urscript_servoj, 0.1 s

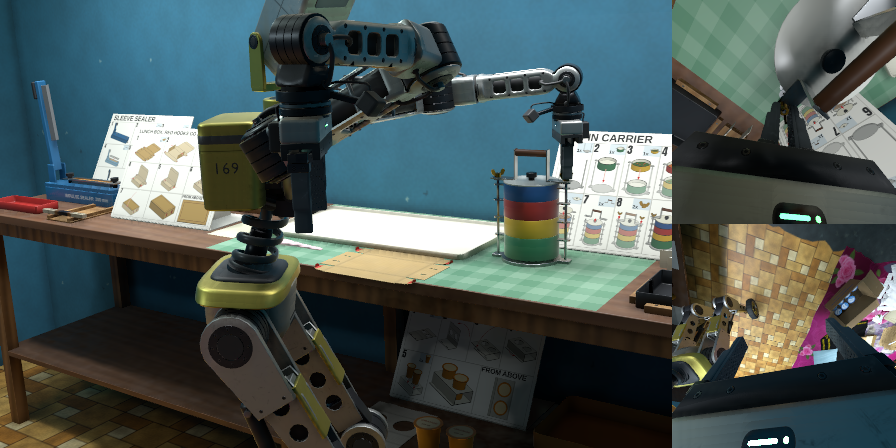R joints 118 12 69 104 60 96 57, 160 -554 1116, 0 0 -100, 0 -100 0, 110. L joints 95 36 -90 47 -89 95 -166, 587 342 988, 0 0 -100, -5 100 0, 12. Torso joints 392. Base. Camera 332 -1577 1349, -13 96 -23, 99 13 -5
servoj([2.0558, 0.2159, 1.2120, 1.8141, 1.0508, 1.6719, 0.9979]) # right
rq_move(0) # right
servoj([1.6609, 0.6209, -1.5624, 0.8200, -1.5586, 1.6659, -2.8934]) # left
rq_move(228) # left
set_torso([0.392])
set_base([0.000, 0.000, 0.0000])

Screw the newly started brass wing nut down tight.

servoj([1.6609, 0.6208, -1.5621, 0.8202, -1.5590, 1.6659, -2.9168]) # left
rq_move(170) # left
set_base([0.000, 0.000, 0.0001])
